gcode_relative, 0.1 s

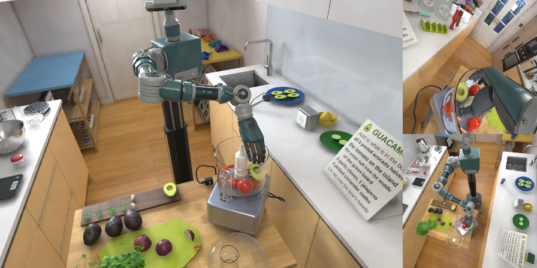R 651 13 257, 2 5 -100, 96 -28 1, 81, tips 15 1 125, 21 95 126, 4 99 125, -13 96 121, -27 95 107. Base. Camera 1235 -526 886, -73 39 -56, 51 86 -7

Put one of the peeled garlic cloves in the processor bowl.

G91 G1 X-5.0 Y-9.6 Z20.6 A0.0 B0.0 C0.0 S83.1
M100 (index) -0.4 0.3 -1.0
